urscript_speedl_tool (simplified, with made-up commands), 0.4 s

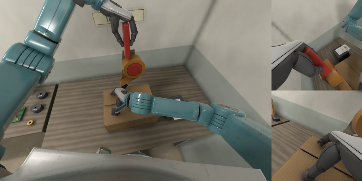R -107 473 258, -45 89 -5, -28 -8 96, 96, tips 15 -11 122, 21 106 124, 4 106 126. L -36 227 397, 13 97 -18, -98 9 -20, 16, tips 14 -30 124, 22 -62 126, 6 -61 126. Base. Head 5 54. Camera 604, 0 81 58, 100 0 0

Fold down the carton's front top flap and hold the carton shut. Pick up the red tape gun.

right: speedl(in_tool([0.000, 0.000, 0.000, 0.00, 0.00, 0.00]), a=5)
right: rq_move(25)
right: set_thumb([0.000, 0.000, 0.000])
right: set_index([0.000, 0.000, 0.000])
right: set_middle([0.000, 0.000, 0.000])
left: speedl(in_tool([0.080, -0.212, 0.045, 0.00, 0.00, 0.00]), a=5)
left: rq_move(251)
left: set_thumb([0.000, 0.000, 0.000])
left: set_index([0.001, 0.002, 0.000])
left: set_middle([0.000, 0.000, 0.000])
set_base([0.000, 0.000, 0.000])
set_head([0.00, 0.00])
